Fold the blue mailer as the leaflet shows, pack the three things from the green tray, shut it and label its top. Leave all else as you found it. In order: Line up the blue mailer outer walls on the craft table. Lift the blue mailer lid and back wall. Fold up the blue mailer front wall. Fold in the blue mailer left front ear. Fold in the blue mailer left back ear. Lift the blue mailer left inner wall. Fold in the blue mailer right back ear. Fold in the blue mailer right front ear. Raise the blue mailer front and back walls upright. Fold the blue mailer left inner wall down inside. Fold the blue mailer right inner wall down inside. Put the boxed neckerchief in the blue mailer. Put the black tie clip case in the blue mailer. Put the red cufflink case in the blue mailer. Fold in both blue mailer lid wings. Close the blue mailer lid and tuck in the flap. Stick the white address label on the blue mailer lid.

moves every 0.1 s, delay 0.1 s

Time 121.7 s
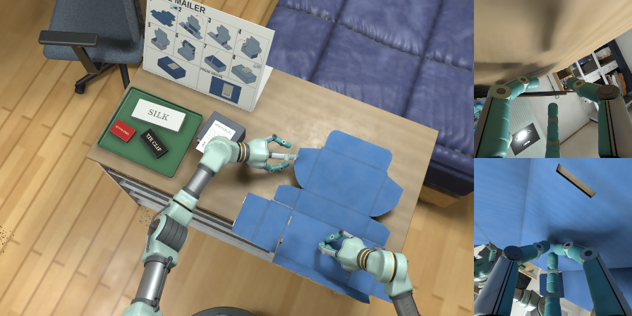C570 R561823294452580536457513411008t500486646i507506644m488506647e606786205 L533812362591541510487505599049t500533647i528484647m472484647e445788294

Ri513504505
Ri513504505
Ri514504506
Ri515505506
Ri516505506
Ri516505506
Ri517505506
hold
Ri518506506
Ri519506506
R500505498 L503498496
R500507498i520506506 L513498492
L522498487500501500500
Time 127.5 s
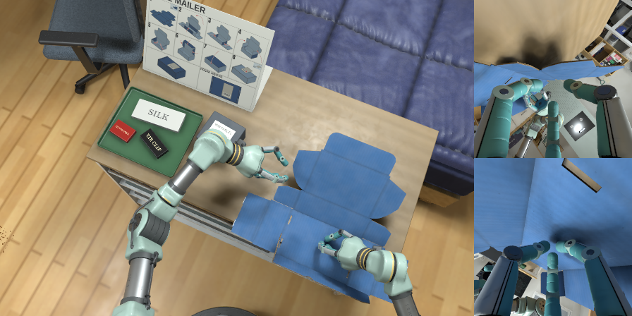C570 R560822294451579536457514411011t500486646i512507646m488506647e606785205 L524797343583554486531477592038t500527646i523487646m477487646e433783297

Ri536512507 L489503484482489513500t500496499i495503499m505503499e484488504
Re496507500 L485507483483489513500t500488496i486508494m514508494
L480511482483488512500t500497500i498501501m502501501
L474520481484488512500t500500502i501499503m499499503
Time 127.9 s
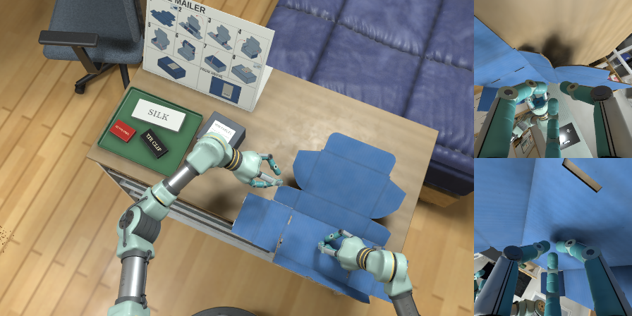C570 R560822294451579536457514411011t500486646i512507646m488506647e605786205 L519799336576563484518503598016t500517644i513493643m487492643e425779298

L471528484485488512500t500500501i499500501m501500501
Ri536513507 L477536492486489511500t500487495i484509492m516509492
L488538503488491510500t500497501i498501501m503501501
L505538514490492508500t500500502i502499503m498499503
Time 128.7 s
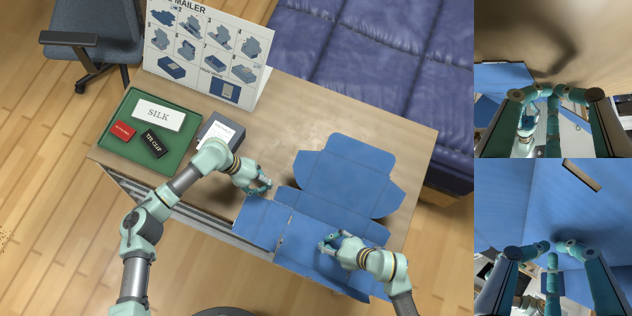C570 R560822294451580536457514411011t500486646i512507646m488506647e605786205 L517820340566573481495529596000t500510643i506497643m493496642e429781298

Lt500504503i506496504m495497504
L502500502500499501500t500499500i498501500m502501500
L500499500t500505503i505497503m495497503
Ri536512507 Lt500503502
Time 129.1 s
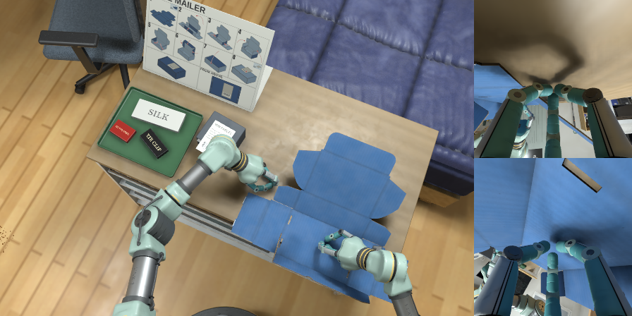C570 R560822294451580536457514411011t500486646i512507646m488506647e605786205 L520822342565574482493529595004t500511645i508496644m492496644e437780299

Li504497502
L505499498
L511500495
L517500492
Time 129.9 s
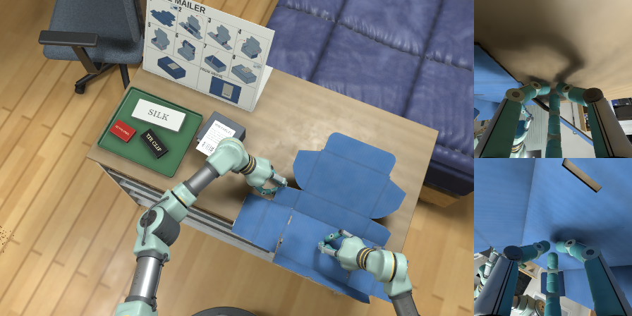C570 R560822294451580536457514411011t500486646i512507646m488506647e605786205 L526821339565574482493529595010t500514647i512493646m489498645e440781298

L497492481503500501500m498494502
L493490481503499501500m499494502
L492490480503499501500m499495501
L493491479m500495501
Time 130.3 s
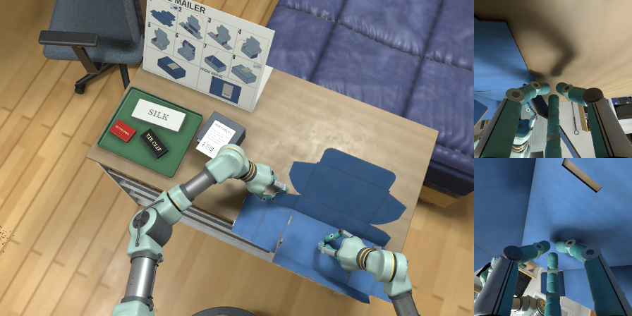C570 R560822294451580536457514411011t500486646i512507646m488506647e605786205 L525819334565575485492526596012t500514647i512493646m488494647e435782298

L494491478502500501500
L495492482502500501500m500497500
L497495488
Lm500498500
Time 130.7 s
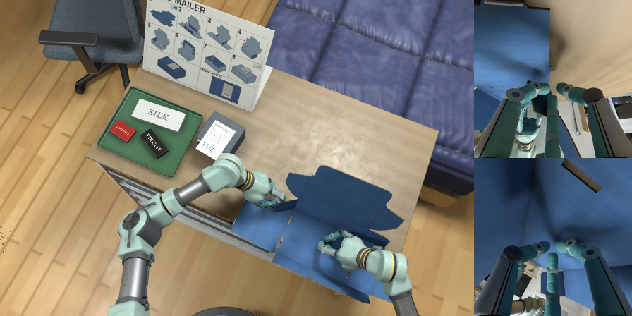C570 R560822294451580536457514411011t500486646i512507646m488506647e605786205 L523817328564576487491524597013t500514647i512493646m488491647e428783297

Lm500499500
hold
Ri535512507
L500499498m500500499
L500500488500500502500
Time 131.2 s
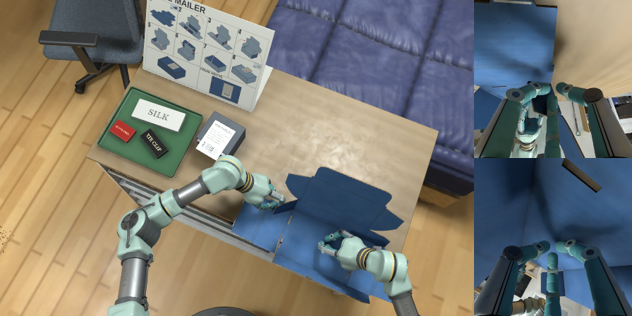C570 R560822294451580536457514411011t500486646i512507646m488506647e605786205 L523816327564576487491524597013t500514647i512493646m488492647e427783297

L500502476499500503500
L504504468500500504500
L509505466501500504500m500499501
L517503470503500504500
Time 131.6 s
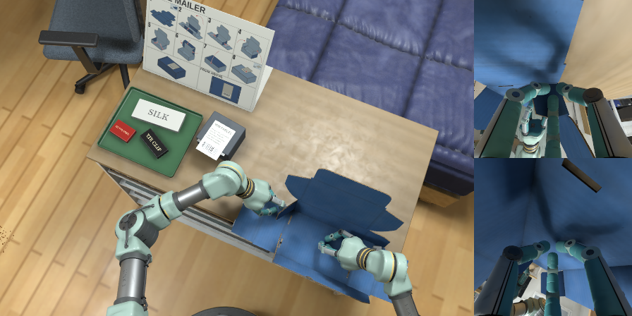C570 R560822294451580536457514411011t500486646i512507646m488506647e605786205 L523817321562578487490524597012t500514647i512493646m488493646e425783297

L525501475503500504500
L531499482503500504500
L534498488503499504500
L536497493503499504500
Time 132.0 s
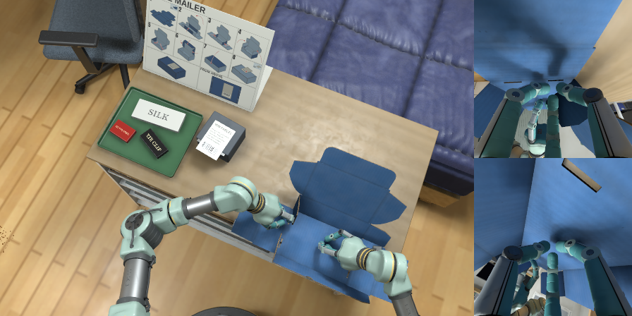C570 R560822294451580536457514411011t500486646i512507646m488506647e605786205 L530818312558581490489520597012t500514647i512493646m488493647e430784297

L537498496504499504500
L536500501503499504500
L533503505503499504500
L523503506m500501500
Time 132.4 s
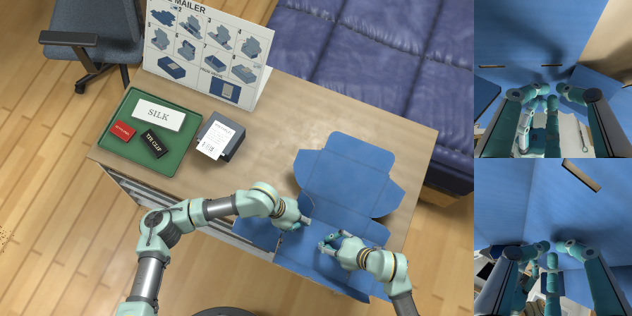C570 R560822294451580536457514411011t500486646i512507646m488506647e605786205 L542818311554584493487516598012t500514647i512493646m488492647e443782298

L511499503502500501500
L499484498
L491468494
L488455492
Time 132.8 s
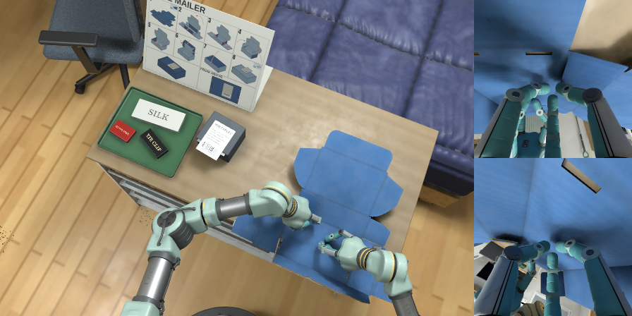C570 R560822294451579536457514411011t500486646i511507646m488506647e605786205 L547818312552585495486514598011t500513647i512493646m488493647e450780297

L487455492
L491467493
Ri536512507
L499494498
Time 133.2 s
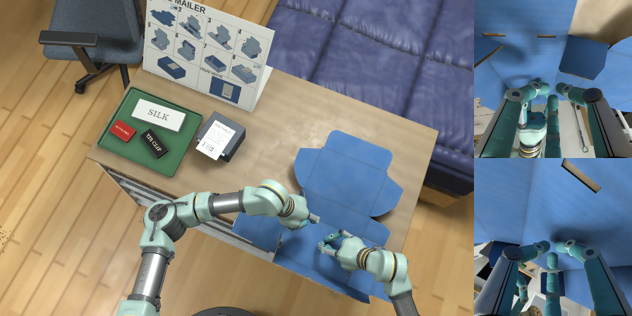C570 R560822294451579536457514411011t500486646i512507646m488506647e605786205 L543803310553585496486514598012t500514647i512493646m488493647e446771301

L500498500
hold
hold
hold
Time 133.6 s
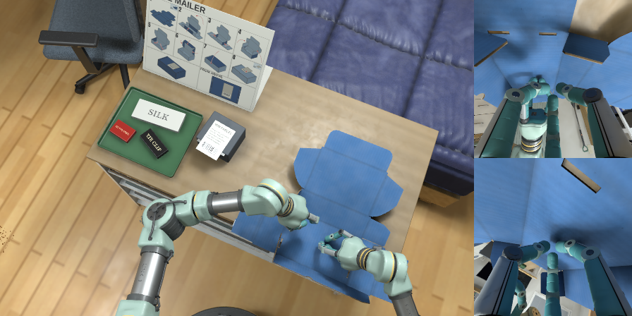C570 R560822294451579536457514411011t500486646i512507646m488506647e605786205 L543803309552585495486514598012t500514647i512493646m488493647e446771301

hold
R501509497 L484502500494495498500t500503500i503499500m498499500
L469505501488490496500t500504500i504498500m496498500
R501508497 L455507501483486495500t500504500i504498500m496498500
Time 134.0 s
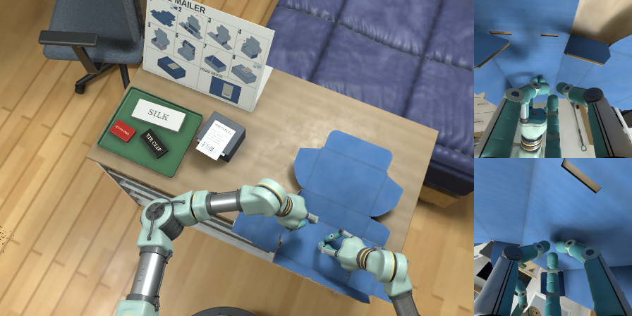C570 R560822294451579536457514411011t500486646i511507646m488506647e605786205 L541803310553584494484517597014t500516647i513493646m487493647e445771301

L452506499481485494500t500503500i503498500m496498500
L452505498480485495500t500504500i504498500m496498500
L454505497480485495500t500504500
L455505497480486496500t500505500i504497500m496498500
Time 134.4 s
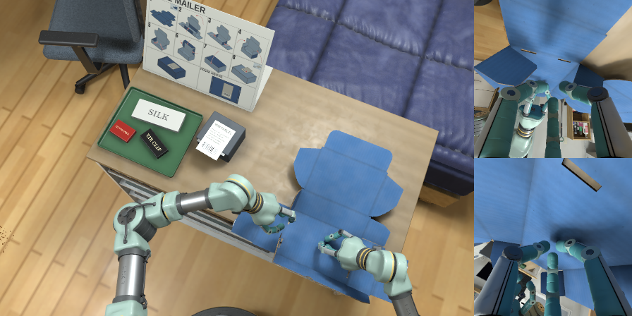C570 R560821294451580536457514411011t500486646i512506647m488506647e605786205 L525805309561578486469539587024t500520647i517490646m483490647e426776300

L457506497480487496500i503498500m497498500
Ri535513507 L458507498479487497500t500504500i504497500m496497500
L459508499479487497500t500503500i504498500m496498500
L460510500479488497500t500505500i505498500m495497500
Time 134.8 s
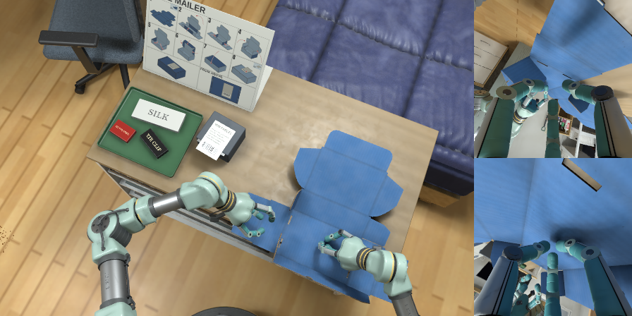C570 R560821294451579536457514411011t500486646i513507647m488506647e605786205 L510807308567571479459559569034t500525647i521487646m479488647e409778295

Ri535513506 L461511500479488497500
L462514501478489498500t500505500i504498500m496498500
Ri534513506 L464515502478489498500i503498500m497498500
L469518502478490499500t500504500i504497500m496498500
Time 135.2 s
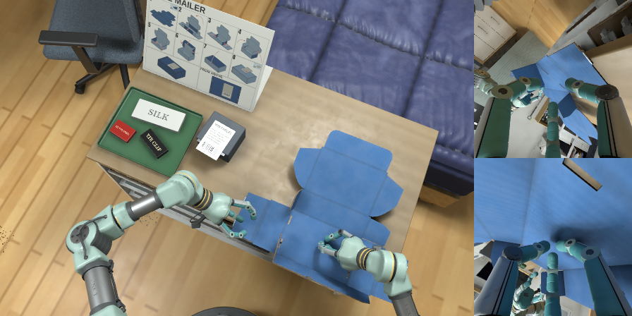C570 R560821294451579536457514411012t500486646i513507647m488506647e605786205 L497811308573562472453575546045t500531647i526485646m474485647e396780289

L475520502479490499500
L486525500485493499500
L499529498
Ri533513506 L515523492
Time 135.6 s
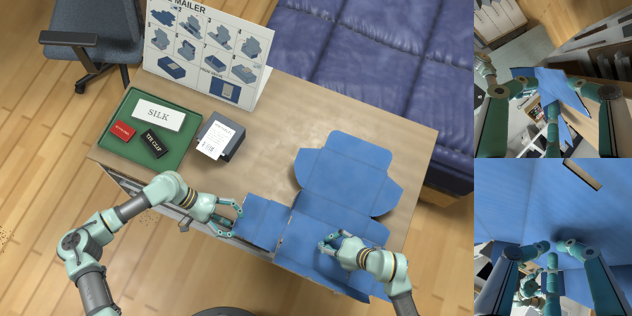C570 R560821294451580536457514411012t500486646i513507647m488506647e605786205 L489819309577554467451584523052t500534647i529483646m471483647e390782284

L527511488
L528496487
L523483490500500500500
L513473494500500499500
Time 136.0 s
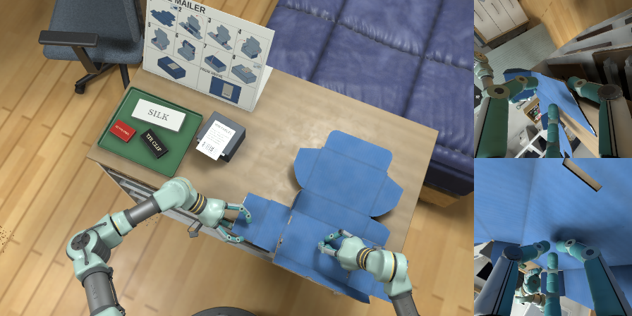C570 R560821294451580536457514411011t500486646i512507647m488506647e605786205 L497821305577554466451584522052t500534647i530483646m471483647e394787284

Ri533513506 L508465498499500498500
L508462501498500497500
L512461504498500495500
L516463505497500494500
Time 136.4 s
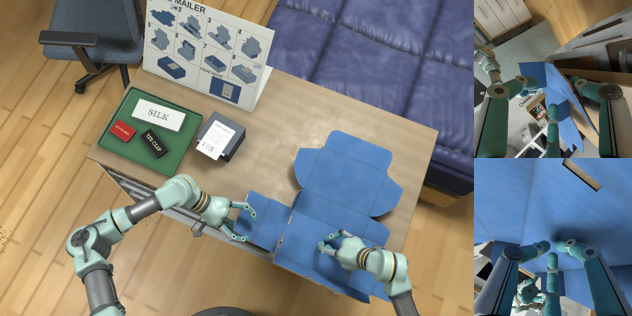C570 R560821294452580536457514411011t500486646i512507647m488506647e605786205 L500810305579551465453586520053t500535647i530483646m471483647e395783287

L520464505497500493500
L523467503497500493500t500498499
L527469501497500492500
L529472500497500492500
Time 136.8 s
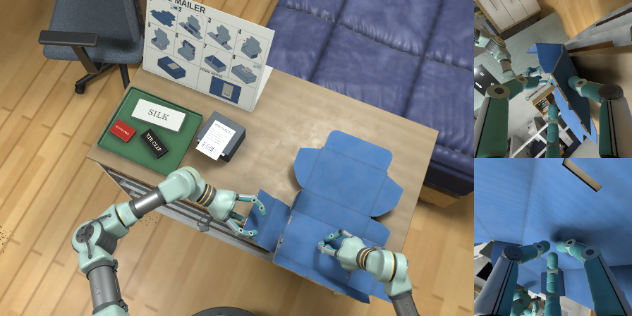C570 R560821294452580536457514411011t500486646i512507647m488506647e605786205 L506800307582544464460590518053t500535647i530483646m471483647e399782289

Ri532514506 L532474500496500491500t500498500
L534477500496500491500t500498500
L536481498496500490500
L537486496497500492500
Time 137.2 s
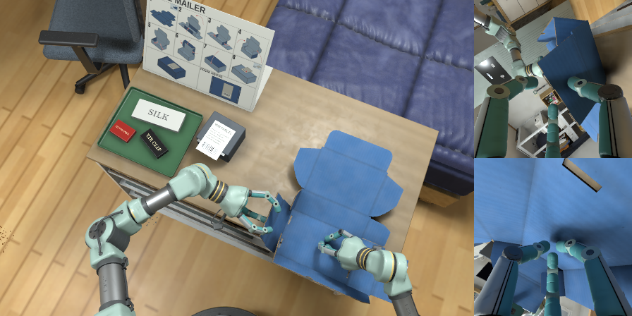C570 R560822294452580536457514411011t500486646i512507647m488506647e605786205 L517791307586534462469594514052t500534647i530483646m471483647e407783292

L538491492
L538495488500500500500
L538499485501500503500
L538501483502500504500e529494508
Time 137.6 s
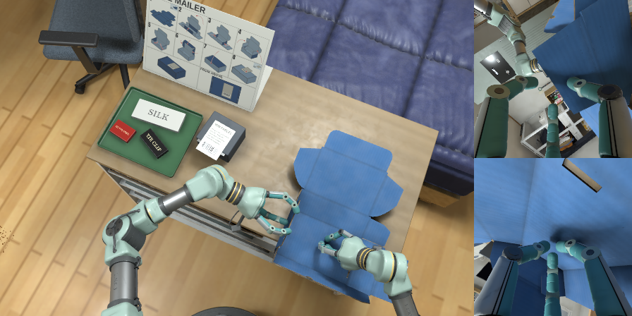C570 R560822294452580536457514411011t500486646i512507647m488506647e605786205 L529788305588529461474596512052t500533646i530483646m470483647e417786294

Ri533513506 L533501485502500505500
L509499495502499504500
L481496507502499504500
L459495518502499504500
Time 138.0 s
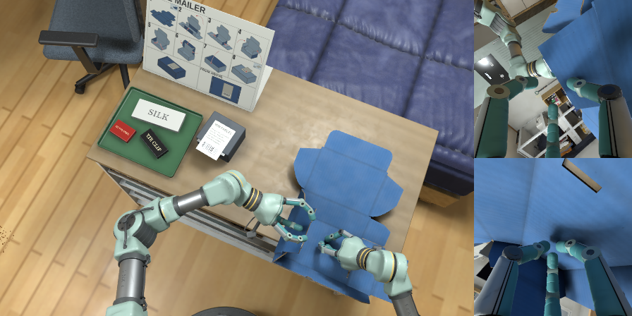C570 R560822294451579536457514411011t500486646i512507646m488506647e605786205 L536788302586535463468594514051t500532646i530483646m471483647e422783296

L450494521502500505500t500501500
L449496522503501508500t500502500
L452497520504501510500
Ri533514507 L467498514504500508500
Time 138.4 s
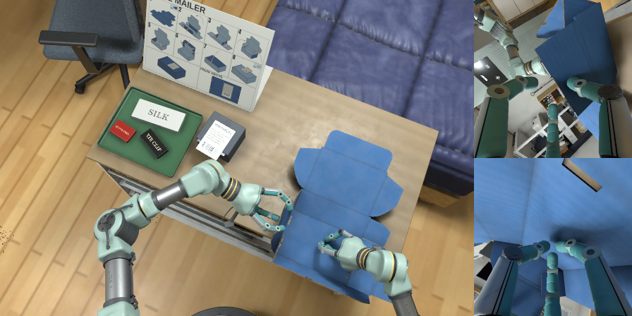C570 R560822294451580536457514411011t500486646i512507646m488506647e605786205 L521787308583541463462591517052t500534646i530483646m471483647e413779296

L483498507
hold
hold
hold
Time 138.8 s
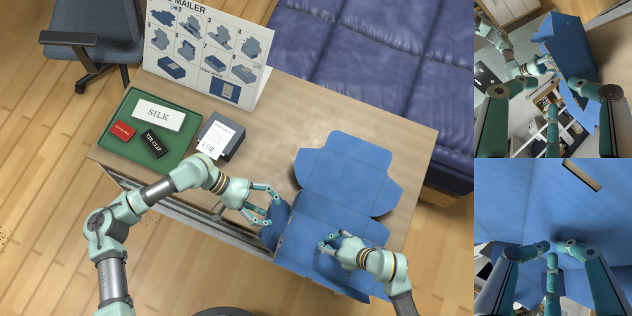C570 R560822294451580536457514411011t500486646i512507646m488506647e605786205 L514787311581547465457588519052t500534646i530483646m470483647e408774296

R501499497 L502494499500499505500t500497500i498501500m502501500
R503490497500499500500t500498501i535515507m498502500 L505488498500498510500t500495499i494504498m507504498
R512485496505496499500t500498500i534515506 L513484493500498514500t500486496i482510494m519510493
R524484494511491499500t500496500i530514503m497502500 L522485487500497515500t500483494i479512491m522512490
R537485493516488498500i522510501 L531491482501497516500t500479491i475515486m525515486
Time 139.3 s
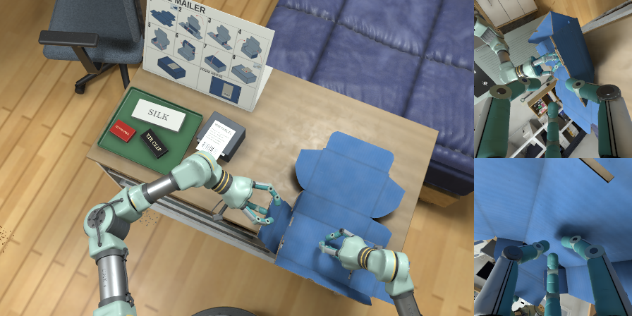C570 R561819294451579537458515411023t500485647i525513651m487508647e606785205 L516785311577553466450584518037t500528645i522487644m478488644e410769299

R546485493518486498500t500496500i515506499m497502500 L537498480501497515500t500503504i506497505m493496506
R552486494519486497500t500497500i507502498m497502500 L540509479501497515500t500507505i507496507m492496507
R556487496520487497500t500495500i497499498m495503500 L540519480501496514500t500502503i500499503m500499503
R557490498520488497500i482493497 L538530482501496514500t500501501i502498502m498498502
